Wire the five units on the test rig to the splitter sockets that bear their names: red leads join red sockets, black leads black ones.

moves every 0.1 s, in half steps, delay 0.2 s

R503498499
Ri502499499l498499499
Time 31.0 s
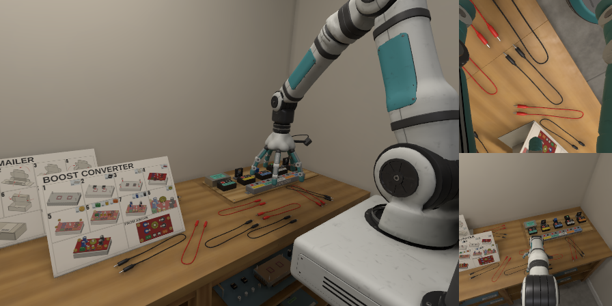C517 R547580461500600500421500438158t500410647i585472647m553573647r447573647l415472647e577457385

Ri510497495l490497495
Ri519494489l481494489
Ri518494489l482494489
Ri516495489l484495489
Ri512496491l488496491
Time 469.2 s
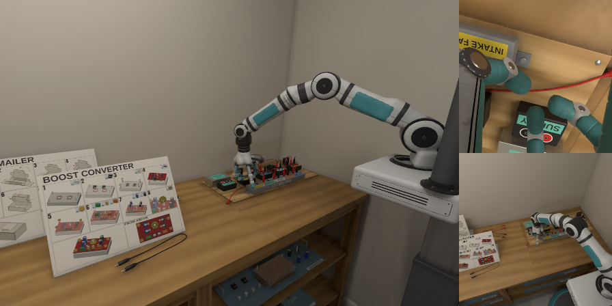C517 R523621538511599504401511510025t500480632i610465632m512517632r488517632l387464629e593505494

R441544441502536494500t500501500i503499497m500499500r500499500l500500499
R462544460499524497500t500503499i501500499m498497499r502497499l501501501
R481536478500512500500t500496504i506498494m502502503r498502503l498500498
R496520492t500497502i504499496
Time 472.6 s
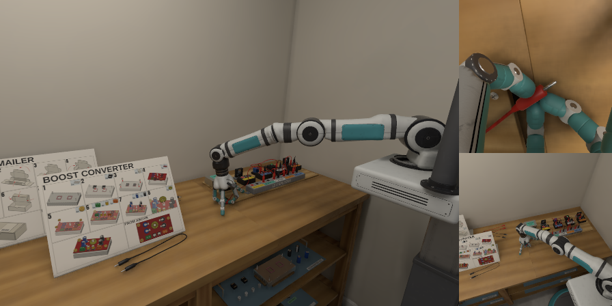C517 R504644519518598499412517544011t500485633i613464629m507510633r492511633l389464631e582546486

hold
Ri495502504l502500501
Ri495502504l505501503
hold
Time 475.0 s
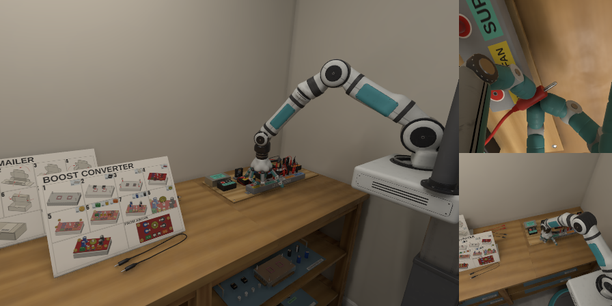C517 R546628544505599513445513418011t500487633i602467638m508510632r492511633l398467638e602492496

R503522499
R501518498
R501514498
R502514497
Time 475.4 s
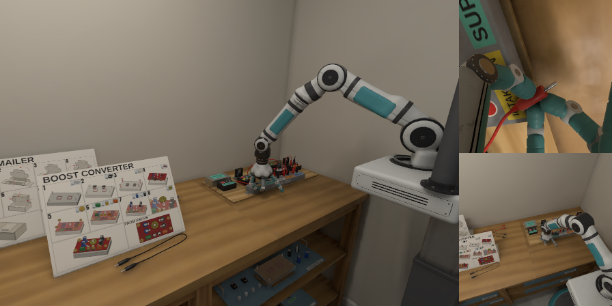C517 R546634544505599514445514417011t500487633i602467638m508510632r492511633l399467638e600496498

R503520495
R506524495
R505512496
R506494495
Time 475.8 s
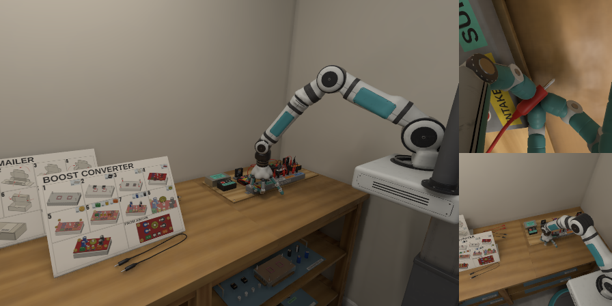C517 R546637543504599514445514417010t500487632i602467638m508511633r494511633l399467638e599497498

R506470495
R505440496500504500500
R492420512500516500500
R473414537502532501500
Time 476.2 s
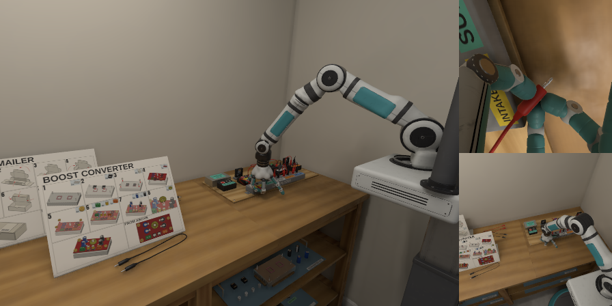C517 R547634542505599514445514418011t500487632i602467638m508511633r492511634l399467638e600496497

R452432564503548502500
R437462583505562503500
R437502583507564504500m499498499r501498498
R447540571507554504500
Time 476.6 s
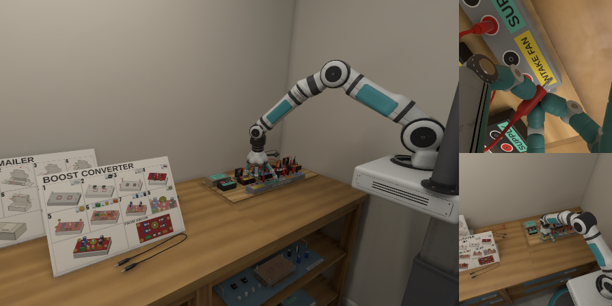C517 R539619552507599514425515436011t500487632i602467638m508511633r492511634l399467638e602492497

R465558549505536503500
R484554523502518504500
R497542505502506504500
R504530498
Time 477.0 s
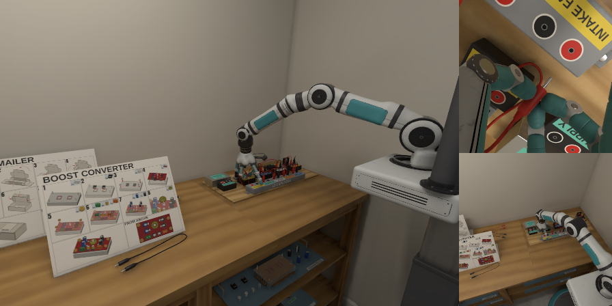C517 R529628565511598514407515466011t500487632i602467638m508511633r493511633l399467638e595513504

R504520493
R506506487
R508498484500500500500
R510488482
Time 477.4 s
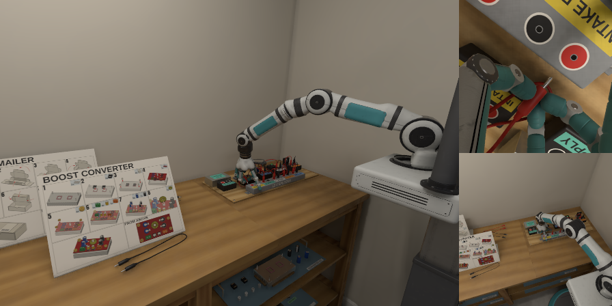C517 R529634564510598515406514468011t500487632i602467638m508511633r493511633l399467638e594519505

R510488482
R508488484
R506486487
R503480495
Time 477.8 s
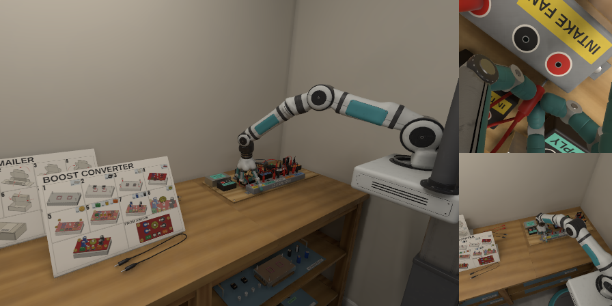C517 R530632561510598515406514468010t500487632i602467638m508510632r493511633l399467638e595514504

R502472501
R502466501500498500500
R488462499499488502500
R465456498497472505500
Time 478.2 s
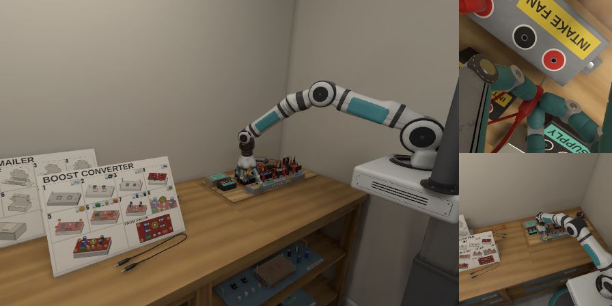C517 R530628560510598515406514467009t500488632i602467638m507509632r492511633l399467638e595511503

R438464499494452508500
R412482501495434511500
R398498501498422513500
R393502500502418516500
